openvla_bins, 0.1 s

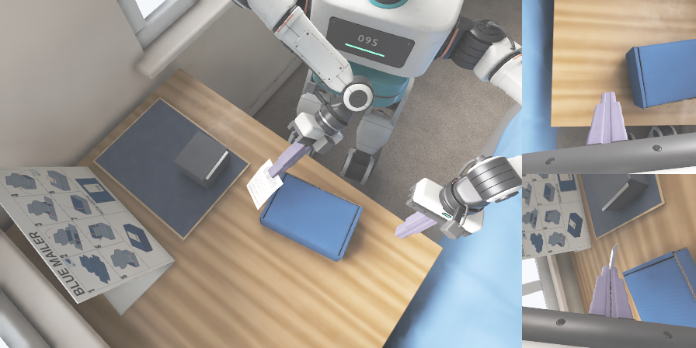R 35 -6 796, -62 60 51, 67 7 73, 0. L 325 132 761, -22 48 85, -87 -49 5, 0. Base. Camera 932, -5 -36 -93

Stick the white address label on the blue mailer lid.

136 130 127 125 120 118 0 128 128 128 128 128 128 0 128 128 128
